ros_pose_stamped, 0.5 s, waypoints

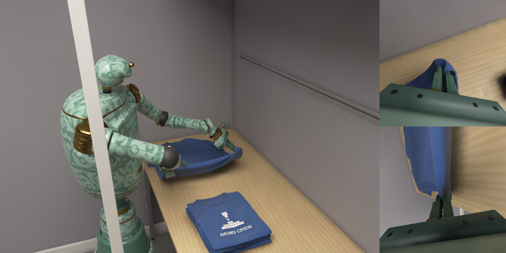R 222 210 103, -20 72 -66, 37 -57 -73, 4. L 571 359 167, 73 11 -68, -8 -97 -24, 6. Base. Camera 633 -1357 1072, -16 90 -41, 99 16 -4
right_pose: {position: {x: 0.2224, y: 0.2103, z: 0.1032}, orientation: {x: -0.886, y: -0.214, z: 0.013, w: 0.411}}
right_gripper: {position: 0.0042}
left_pose: {position: {x: 0.5706, y: 0.3586, z: 0.1669}, orientation: {x: -0.912, y: 0.084, z: -0.389, w: 0.098}}
left_gripper: {position: 0.0060}
base: {forward: 0.0000, left: 0.0000, turn_left: 0.000}

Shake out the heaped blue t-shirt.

right_pose: {position: {x: 0.2412, y: 0.1730, z: 0.0574}, orientation: {x: -0.919, y: -0.225, z: 0.004, w: 0.325}}
right_gripper: {position: 0.0036}
left_pose: {position: {x: 0.5974, y: 0.3062, z: 0.1144}, orientation: {x: -0.926, y: 0.109, z: -0.350, w: 0.094}}
left_gripper: {position: 0.0073}
base: {forward: 0.0001, left: -0.0001, turn_left: 0.000}
